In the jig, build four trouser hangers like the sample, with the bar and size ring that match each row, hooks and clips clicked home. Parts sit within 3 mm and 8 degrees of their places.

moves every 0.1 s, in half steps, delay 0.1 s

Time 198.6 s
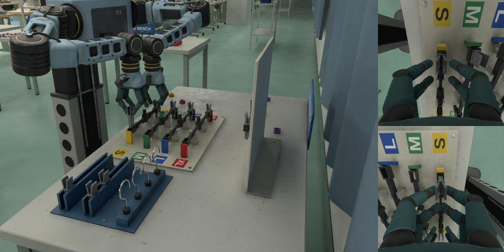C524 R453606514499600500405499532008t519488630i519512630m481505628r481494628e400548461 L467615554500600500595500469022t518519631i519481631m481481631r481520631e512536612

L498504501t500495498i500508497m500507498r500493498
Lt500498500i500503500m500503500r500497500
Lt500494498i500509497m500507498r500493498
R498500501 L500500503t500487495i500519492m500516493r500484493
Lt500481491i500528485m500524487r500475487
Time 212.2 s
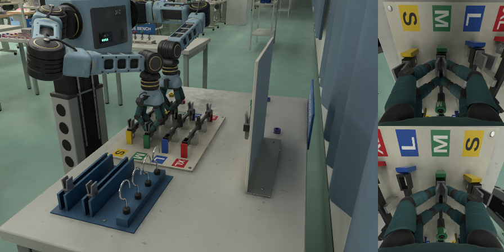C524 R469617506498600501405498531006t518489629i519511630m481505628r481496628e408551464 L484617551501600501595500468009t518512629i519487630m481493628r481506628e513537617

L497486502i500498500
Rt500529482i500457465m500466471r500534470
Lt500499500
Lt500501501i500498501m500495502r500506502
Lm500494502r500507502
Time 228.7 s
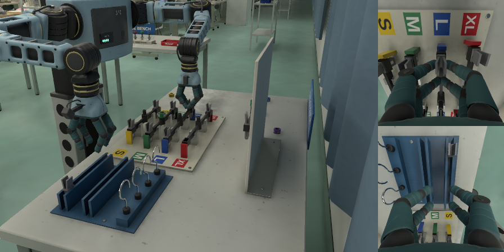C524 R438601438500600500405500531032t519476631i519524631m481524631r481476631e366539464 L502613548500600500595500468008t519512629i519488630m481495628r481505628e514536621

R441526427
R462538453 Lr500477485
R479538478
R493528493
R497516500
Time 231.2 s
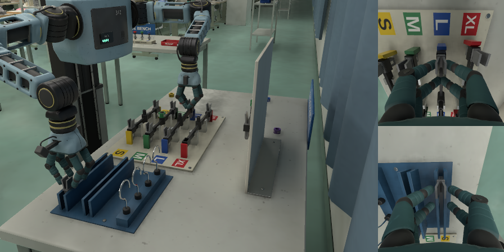C524 R428618426500600500405500533022t519481631i519519631m481519631r481481630e365540464 L502614548500600500595500468008t519512629i519488630m481495628r481505628e514536621

Rt500503501i500497501m500498501r500502501
Rt500503500m500497501r500503501
Ri500497500
Rt500504498i500495498m500496498r500504499
R500482503t500511495i500484493m500486493r500513494 L500504503t500491496i500516493m500512493r500488493
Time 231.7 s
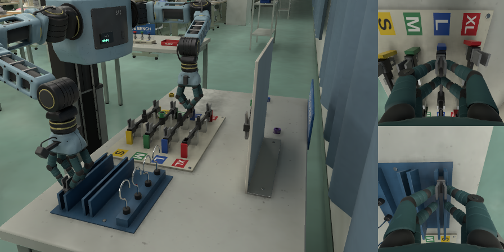C524 R428618426500600500405500533012t519487631i519514631m481513631r481486631e365540464 L502614548500600500595500468008t519512629i519488630m481495628r481505628e514536621

R500452503t500516493i500476488m500479489r500521489 L500516503t499500500i500499500m500501500r500501500
R500418503t500514493m500483491r500517491 L498520504t500502500i500498500m500498500r500502500
R500392503t500515493m500486493r500514493 L498516504t500504500i500496500m500496500r500504500
R500382503t500514494m500487494r500513494 L500490503t500510500i500491500m500488501r500512501
R499388506m500488494 L504460502t500511501i500490501m500486502r500514502
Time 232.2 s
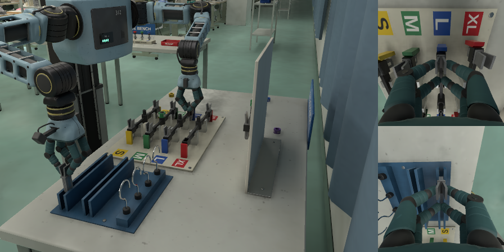C524 R428607426501600500405501533008t519489630i519513631m481505627r481494628e363538465 L502616548500600500595500468014t518515630i519485630m481492628r481508629e514538620

R514408520 L514434500t500506501i500493501m500488502r500512502
R538436539t500513495i500479490m500489494r500512494 L530420498m500492502r500508501
R564462562t500512496i500480491m500490495r500510495 L550424494m500495501
R583484578t500511495i500481491m500491495e550504481 L569442493
R594496587t500510496i500483492m500493496r500508496e560504481 L573466492e498486497
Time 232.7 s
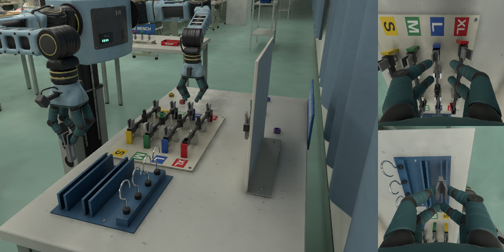C524 R433589431501600500405501533008t519489631i519513631m481505628r481494628e364537464 L506604547500600500595500468031t518524631i519476631m481478631r481523631e514533622

R598504592t500509496i500485493m500495497r500506497e570504482 L563492492e496498488
R598506592t500508497i500486494m500496498r500504498 L545514495e499512491
R596506594 L526532499499498498500
R596508594500498500500 L510536500
R597508595t500508497 L504530502
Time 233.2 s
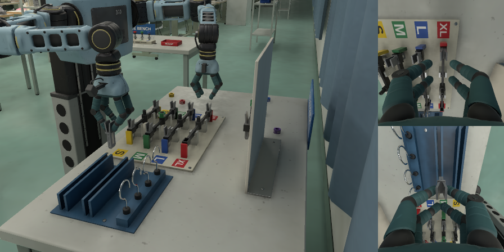C524 R454590449500600500405500533009t519488631i519513631m481506628r481493628e378538460 L518603545499600500595501468031t518524631i519476631m481476631r481524631e514533621

R597508595 L500518503
R598508592499500498500
R597508591
R594508590
R591508590
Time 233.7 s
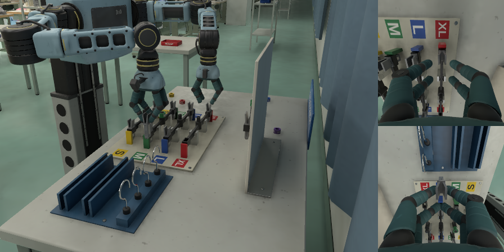C524 R476592468499600499405500532009t519488631i519513631m481506628r481493628e400541461 L519607545500600500595500469031t518524631i519476631m481476631r481524631e514535620

R589508587t500507497i500487494r500504498
R585512582
R578518575
R560528560t500509497i500485494m500495498r500506498
R539538541t500510496i500484493m500493497r500507496
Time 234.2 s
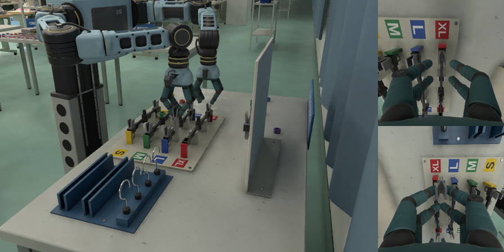C524 R495595486499600499405500532009t519488631i519513630m481505628r481493628e421543468 L519607545500600500595500469031t518524631i519476631m481476631r481524631e514535620

R520538520t500511496i500483493r500508496
R506528508t500510496i500484493
R500516503r500506497
R498506501t500509496i500485493m500494497
R498502501t500509497i500485494m500495498r500505498
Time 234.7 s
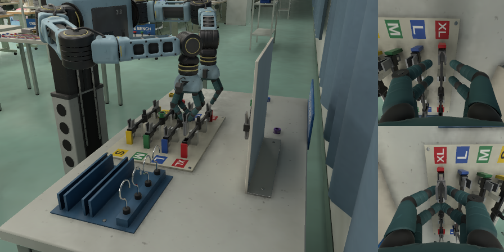C524 R501602491500600499405500532009t519488631i519513631m481505628r481493628e427546471 L519607545500600500595500469031t518524631i519476631m481476631r481524631e514535620

Rt500508497
R498500501
hold
Ri500487495m500496498r500504498
Rt500508497
Rt500507497i500488495m500497498r500503498
Rm500497499
Rr500503499
R496500501t500508497i500485494m500495498r500505498 L497498500
Rt500510496i500484493m500493497r500507497
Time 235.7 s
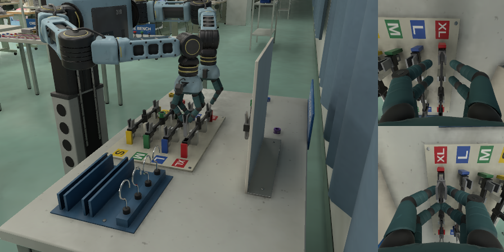C524 R501602491500600499405500532009t519488631i519513631m481506628r481493628e427546471 L519607545500600500595500469031t518524631i519476631m481476631r481524631e514535620

hold
R498498501t500509496m500494497
hold
hold
R497498502 L498500504
R493498505 L493500505 B502500500
